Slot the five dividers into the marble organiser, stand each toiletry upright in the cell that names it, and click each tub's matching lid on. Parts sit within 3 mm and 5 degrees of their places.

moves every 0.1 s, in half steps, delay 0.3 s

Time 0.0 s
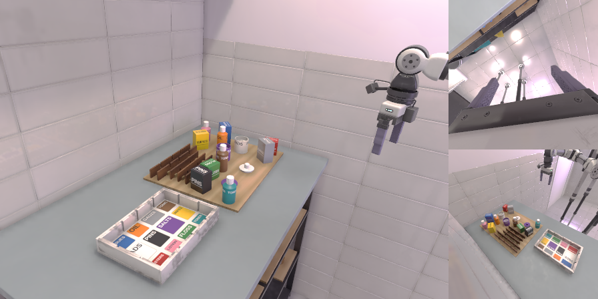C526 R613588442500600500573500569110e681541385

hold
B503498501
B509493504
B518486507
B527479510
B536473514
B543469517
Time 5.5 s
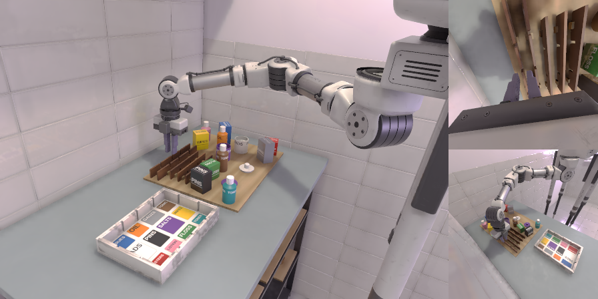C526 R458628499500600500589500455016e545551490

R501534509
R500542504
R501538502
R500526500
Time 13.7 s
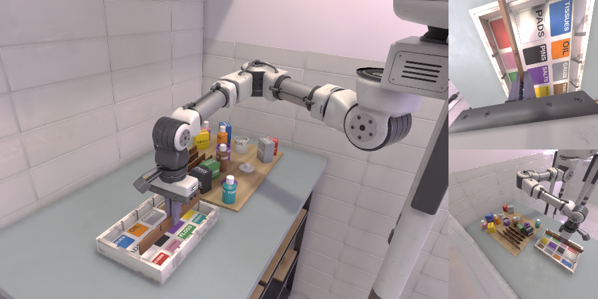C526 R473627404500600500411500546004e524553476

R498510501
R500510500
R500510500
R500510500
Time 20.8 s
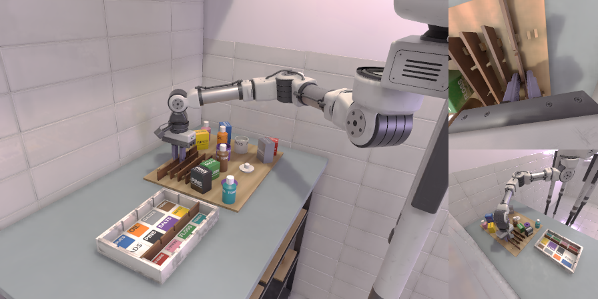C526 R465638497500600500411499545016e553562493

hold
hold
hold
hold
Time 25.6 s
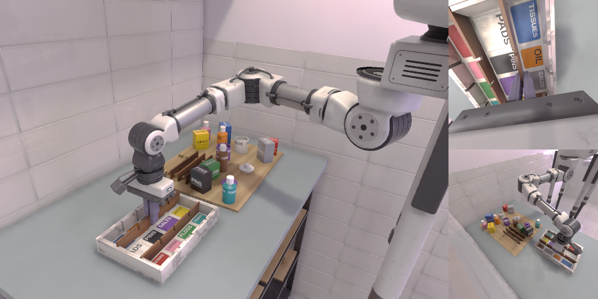C526 R458635413500600501411500546004e521558474

R500512500
R500508500
hold
R500500500
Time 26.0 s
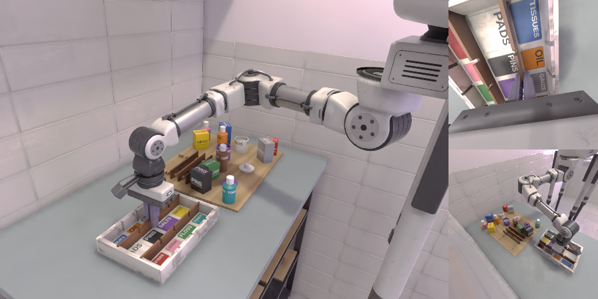C526 R458637413500600501411500546004e521559473

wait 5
R501500502500500500512
hold
hold
hold
hold
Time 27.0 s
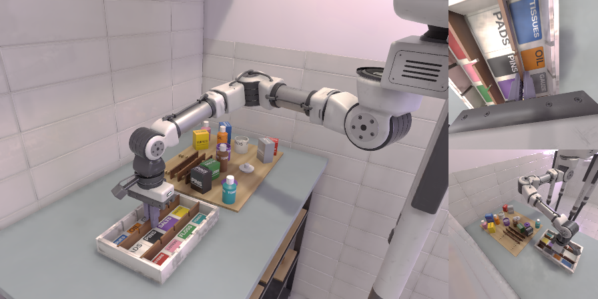C526 R459638413500600500411500546004e521560474

hold
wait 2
R500472500
R501442502
R505420513
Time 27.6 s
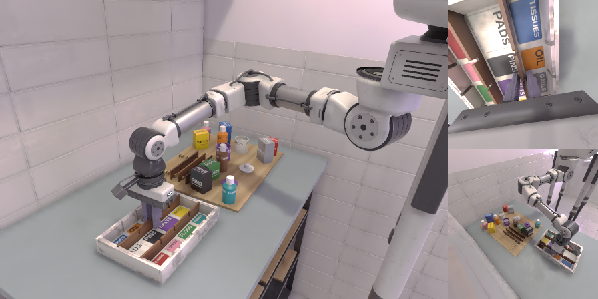C526 R459638413500600500411500546016e521560474

R511414528e525452520
R517424550e540452530
R523442572e555466540
R527462588e564480544
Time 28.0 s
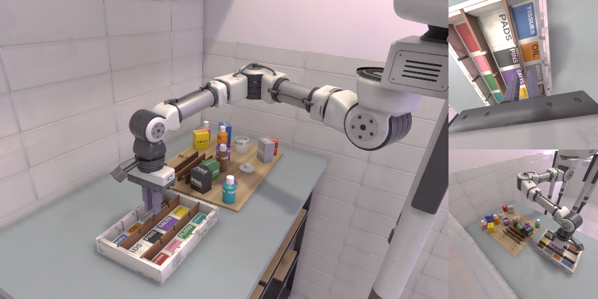C526 R459627414500600501411500546016e522555475

R530476596e569490544
R531488598e572496542
R530494596e568494535
R531502598e569502532
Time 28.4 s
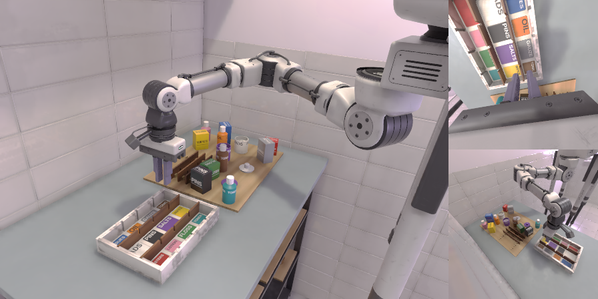C526 R464613431500600501411500546016e534547483

R531508598e570504529
R530518596500498500500e561506522
R528528592
R526546582
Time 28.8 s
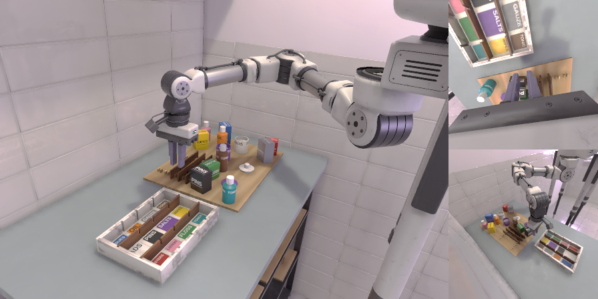C526 R471613452500600500411500546016e549547491

R523560568
R514560540
R505550518
R502528503e497504499
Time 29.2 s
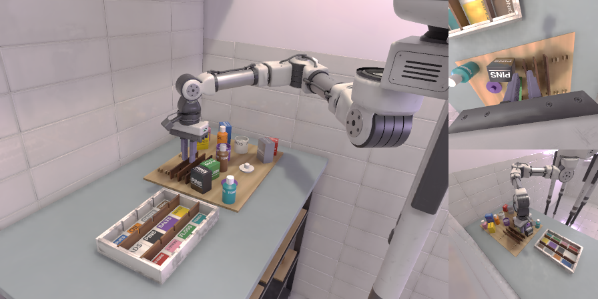C526 R477620470500600500411500545016e561550496

Re497496499
hold
hold
R499516498
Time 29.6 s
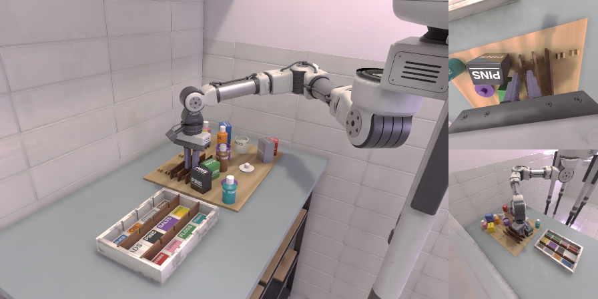C526 R478629474500600500411500545016e564555496

R499532498
R500534500
R500526500502500499500
R500514500
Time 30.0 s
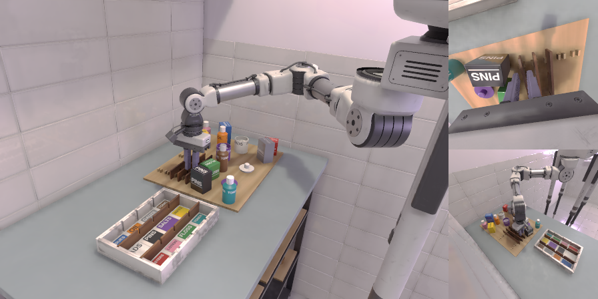C526 R478631473500600500411500545016e564556496

R500506500500500500500
hold
hold
R499500498500500500484
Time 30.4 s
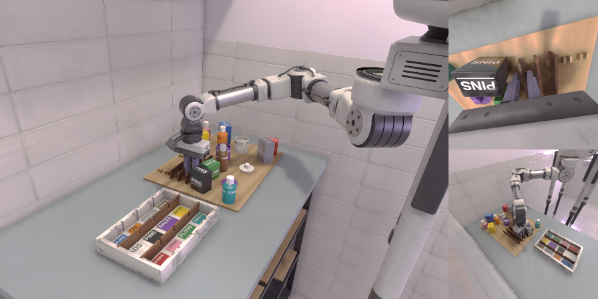C526 R478636473500600501411500545016e563559496

hold
R500500500
hold
hold
hold
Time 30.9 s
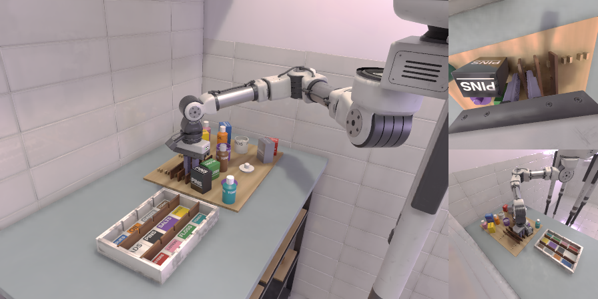C526 R478636473500600500411500545016e563559496

hold
hold
R500470500
R500436500
R500410496500494500500e504450500
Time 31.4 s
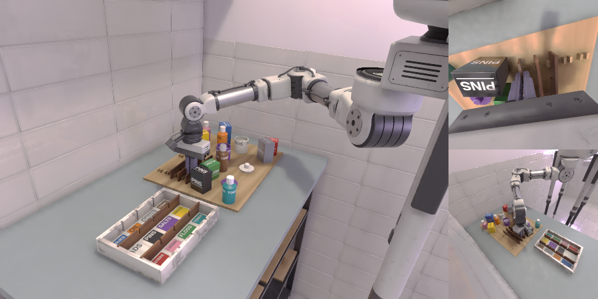C526 R478636473500600500411500545004e563559496

R498404485500488500500e501444497
R497422463500476500500e490456494
R496448440500466500500e479472491
R493468428499462498500
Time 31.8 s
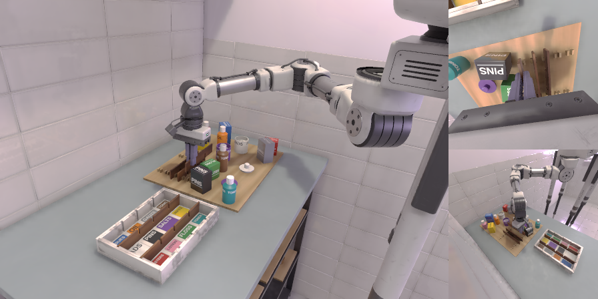C526 R478621473500600501410500543004e564553496

R493480423499460498500
R495486422500460500500
R495490422498462501500e463492487
R493494423498462501500
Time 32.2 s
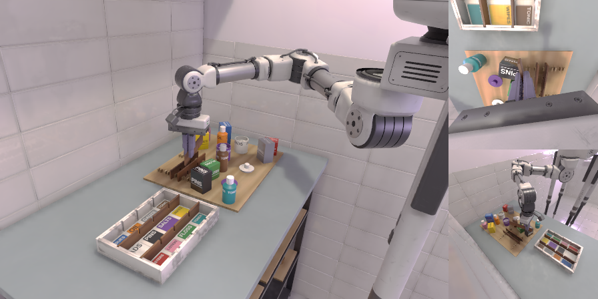C526 R477611460500600500402500520004e560546495

R493496423500460500500
R495498422500460500500
R495500422500462500500
R494500425500462500500e452500477
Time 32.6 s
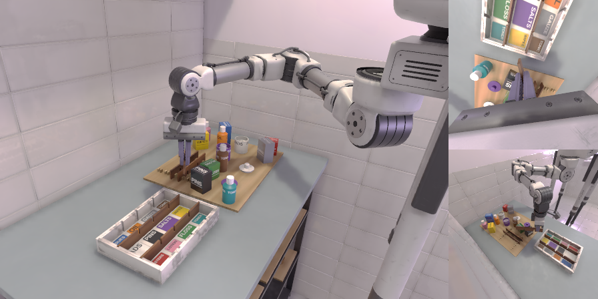C526 R476609443500600500400500490004e552545492

R494502425498460501500e454498476
R495504422498460501500
R495506422500462500500
R495510422500462500500
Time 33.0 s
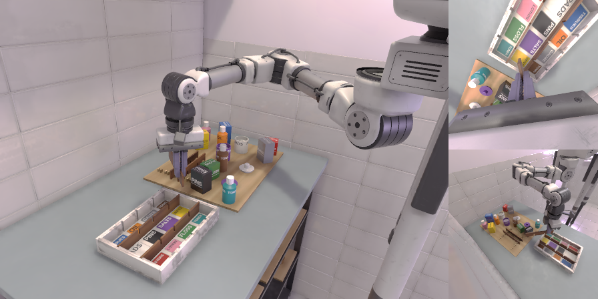C526 R474609427500600500408500462004e542546488

R493512423500462500500
R494518425500462500500e450506462
R495524427498460501500
R496538429498460501500
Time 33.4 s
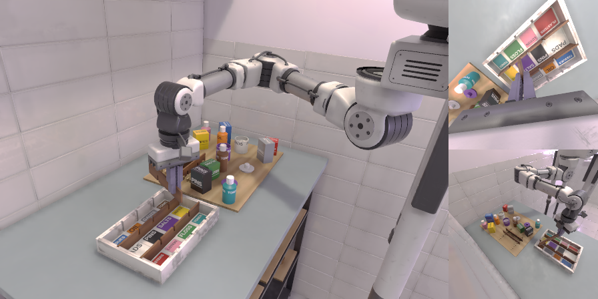C526 R473611410500600500422500437004e531547481

R495550436500464500500
R497556458500474500500
R498548480498484501500e485522490
R500528496498492501500
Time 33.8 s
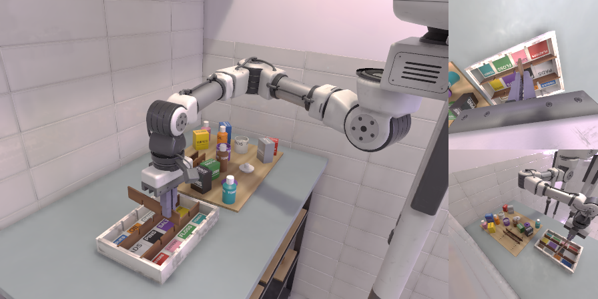C526 R472617395500600500444500417004e520551472

R500510500
hold
hold
R500498500502500499500
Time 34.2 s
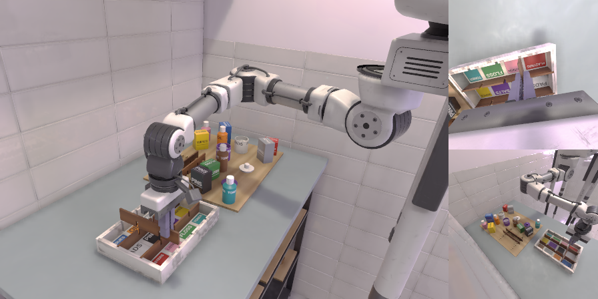C526 R472625391500600499453499411004e516555468

R500504500500498496500
R500508500498498489500
R500510500
R500510500500500496500
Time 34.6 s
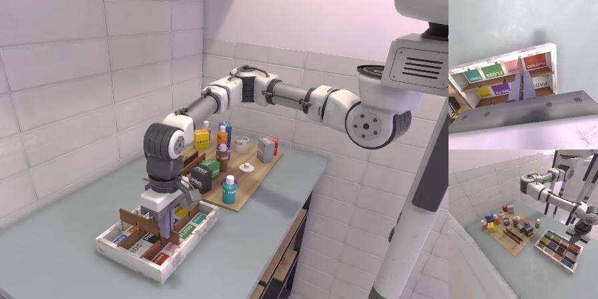C526 R472626391500600500454500411004e516556468

R500510500
R500510500
R500512500
R500512500
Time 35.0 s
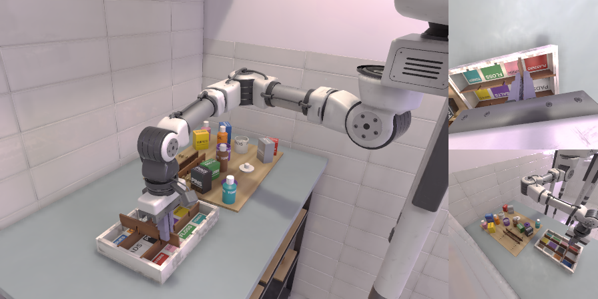C526 R472627391505600499454501411004e515557467

R500512500
R500510500
R500510500
R500512500
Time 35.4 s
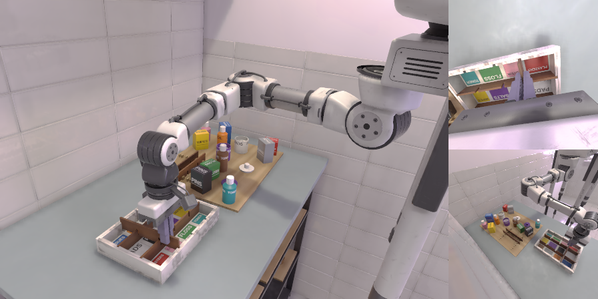C526 R472630391506600499454501411004e515559467

R500512500
R500512500
R500512500
R498512501
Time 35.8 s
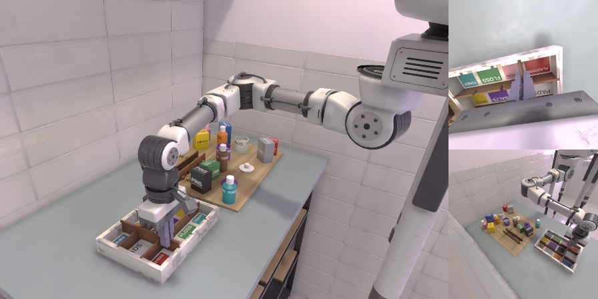C526 R472633391505600499454501411004e515560467

R500498500
hold
hold
hold
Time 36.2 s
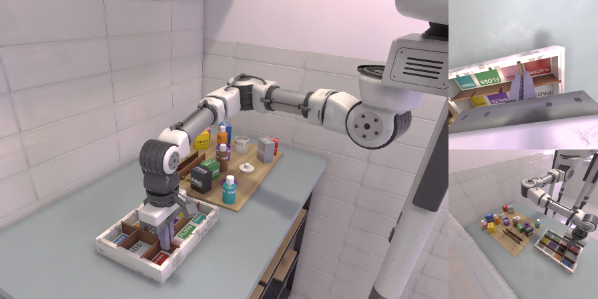C526 R472634391504600499454501411004e514561467

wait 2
R500502500
R500506500
R498510501
R498512501
R501512502
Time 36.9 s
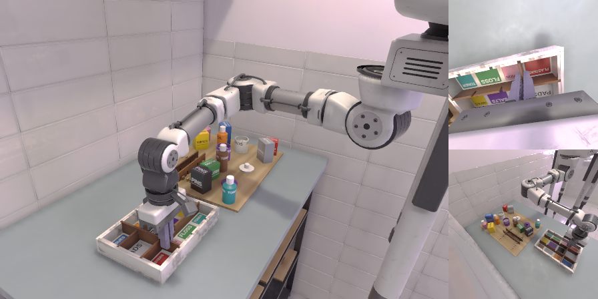C526 R472634391505600499454501411004e515561467

hold
R500504500
hold
hold
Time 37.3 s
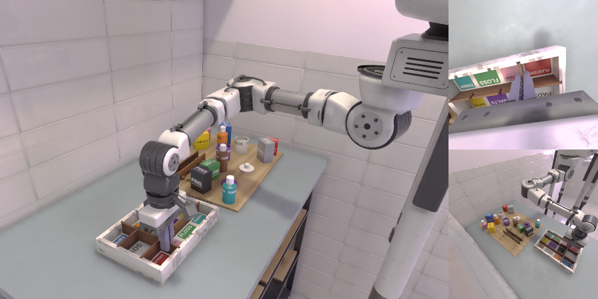C526 R472635391504600499454501411004e515562467

hold
R500506500
hold
R500508500
hold
R500510500
hold
hold
R500506500
R500504500
hold
hold
R500500500500500500500
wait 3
R500500500500500500512
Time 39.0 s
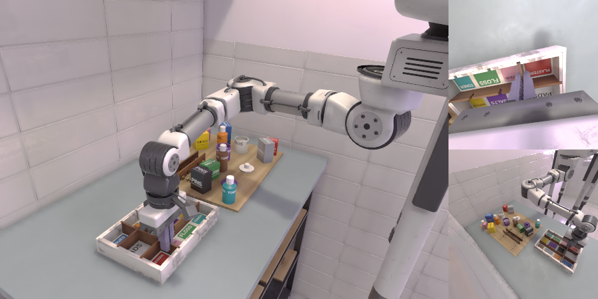C526 R472635391504600499454501411004e515562467

hold
hold
hold
hold
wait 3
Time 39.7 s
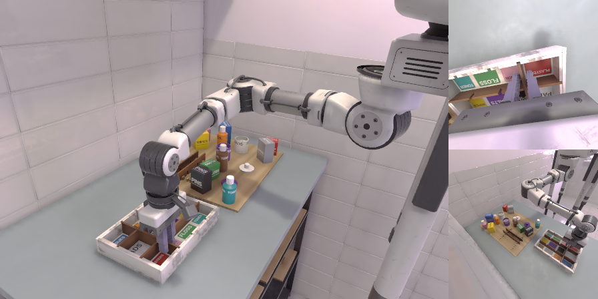C526 R472635391504600499454501411016e515562467

R501474502499500498500
R501446506499504498500
R499434531500518500500
R500436556500530500500
R499450574500534500500
R499466583500536500500e552470546
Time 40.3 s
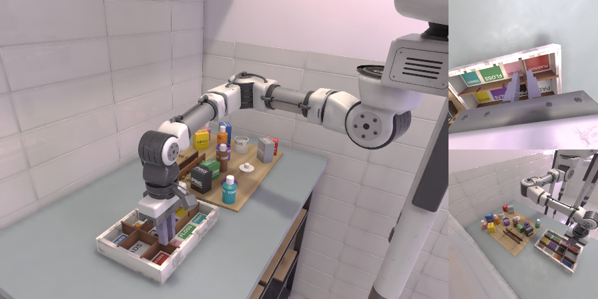C526 R472630391505600499453501412016e515560468

R499478586500538500500
R499484586501536502500
R499490586501536502500
R500492588502536499500
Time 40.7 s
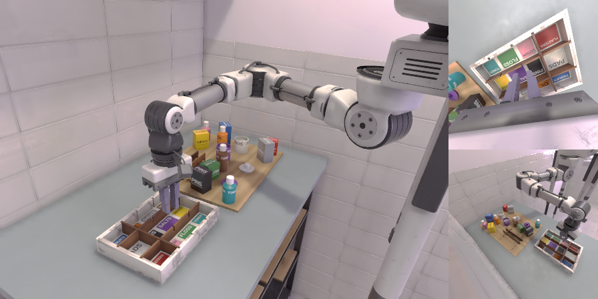C526 R471618408504600498431501428016e525554477

R500494588502538499500e549494529
R499498586501538502500e550488527
R499500586501536502500
R498500589502536499500
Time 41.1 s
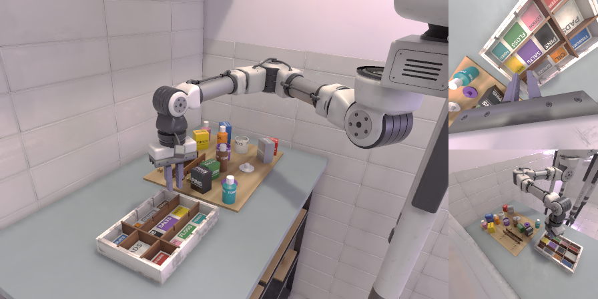C526 R471616427503600497414501449016e536553485

R498500589502536499500
R500502588501536502500
R499502586501536502500e538498515
R499504586503536501500e532496512
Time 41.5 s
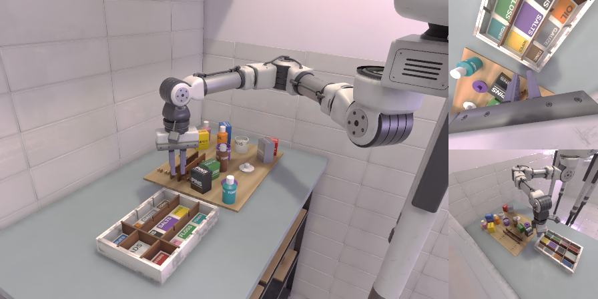C526 R471616446502600497403501475016e547552491

R500508588503536501500e528498509
R500512588503538501500e527500507
R500514588502538499500
R499516586500536500500
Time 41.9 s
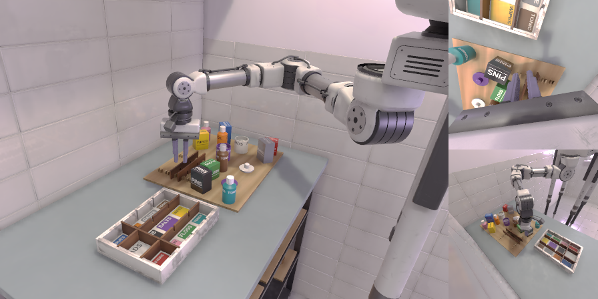C526 R471617464500600498400500502016e555552494

R499528583501536502500
R500540576503534501500
R500546553502526499500e501516502
R501544525502516499500
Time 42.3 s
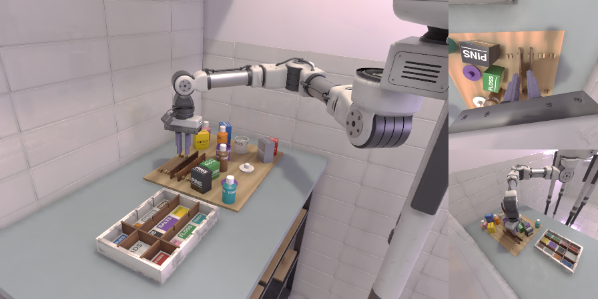C526 R471619481500600498403500526016e559553495

R500526507
hold
R500500500
hold
